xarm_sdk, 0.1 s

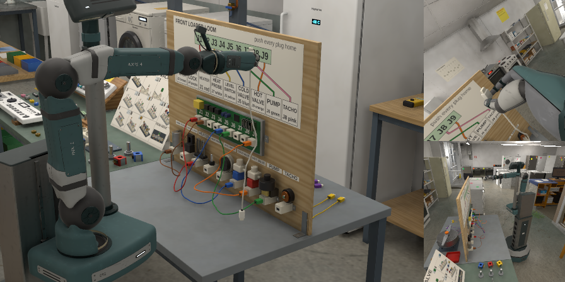R 198 536 610, -33 93 -18, 94 33 -4, 5, tips 16 32 124, 16 60 125, 7 45 63. Base. Camera 1235 -955 995, -58 74 -33, 79 62 -1
arm.set_servo_cartesian([197.6, 536.1, 610.4, -167.9, -79.2, 97.4])
arm.set_gripper_position(45)
arm.move_thumb(16.4, 32.4, 124.4)
arm.move_index(16.4, 59.7, 125.4)
arm.move_middle(6.8, 45.3, 62.7)
base.move(0.0, 0.0, 0.0)

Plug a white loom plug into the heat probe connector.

arm.set_servo_cartesian([196.7, 535.9, 610.7, -167.8, -79.1, 97.2])
arm.set_gripper_position(0)
arm.move_thumb(18.5, 48.5, 119.3)
arm.move_index(18.6, 44.1, 119.5)
arm.move_middle(6.8, 45.3, 62.5)
base.move(-25.1, 0.2, -1.0)
